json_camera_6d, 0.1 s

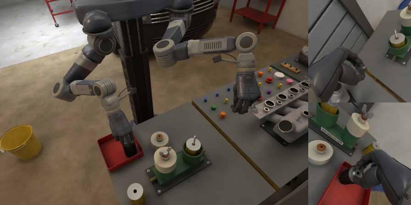R -112 152 781, 5 69 72, 48 61 -63, 17, tips 15 28 125, 24 59 126, 6 60 125, -10 40 66, -21 39 59. L 317 20 700, 6 70 72, 0 -72 70, 12, tips 13 -32 124, 23 -58 125, 6 -60 125, -10 -43 56, -22 -42 50. Base. Camera 1622, -6 -70 -72
{"right": {"position": [-0.112, 0.152, 0.781], "rotation": [0.876, -0.376, 0.303, 0.480, 0.614, -0.626], "gripper": 0.017, "thumb": [0.015, 0.028, 0.125], "index": [0.024, 0.059, 0.126], "middle": [0.006, 0.060, 0.125], "ring": [-0.010, 0.040, 0.066], "little": [-0.021, 0.039, 0.059]}, "left": {"position": [0.317, 0.020, 0.700], "rotation": [-0.998, 0.041, 0.040, -0.001, -0.718, 0.696], "gripper": 0.012, "thumb": [0.013, -0.032, 0.124], "index": [0.023, -0.058, 0.125], "middle": [0.006, -0.060, 0.125], "ring": [-0.010, -0.043, 0.056], "little": [-0.022, -0.042, 0.050]}, "base": [0.000, 0.000, 0.000]}

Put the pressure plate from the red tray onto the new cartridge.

{"right": {"position": [-0.112, 0.149, 0.777], "rotation": [0.876, -0.376, 0.303, 0.481, 0.614, -0.626], "gripper": 0.001, "thumb": [0.015, 0.032, 0.124], "index": [0.024, 0.055, 0.126], "middle": [0.006, 0.057, 0.125], "ring": [-0.010, 0.040, 0.066], "little": [-0.021, 0.039, 0.058]}, "left": {"position": [0.317, 0.020, 0.700], "rotation": [-0.998, 0.041, 0.040, -0.001, -0.718, 0.696], "gripper": 0.000, "thumb": [0.015, -0.043, 0.121], "index": [0.023, -0.054, 0.124], "middle": [0.006, -0.053, 0.123], "ring": [-0.011, -0.043, 0.056], "little": [-0.021, -0.041, 0.051]}, "base": [0.000, 0.000, 0.000]}
